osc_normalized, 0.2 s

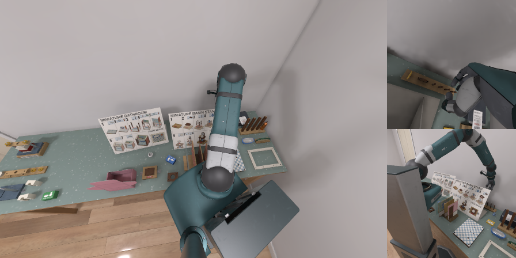R 509 -394 207, -27 25 -93, 69 -63 -36, 9, tips 17 30 106, 18 65 108, 6 43 74. Base. Head -32 56. Camera 0 135 948, 47 -30 -83, -53 -85 0

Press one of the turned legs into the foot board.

[0.047, 0.013, -0.134, -0.007, -0.011, 0.014, 0.81, 0.000, 0.000, 0.000, 0.000, 0.000, 0.000, 0.000, 0.000, 0.000, 0.000, 0.000, 0.000, 0.000, 0.000]
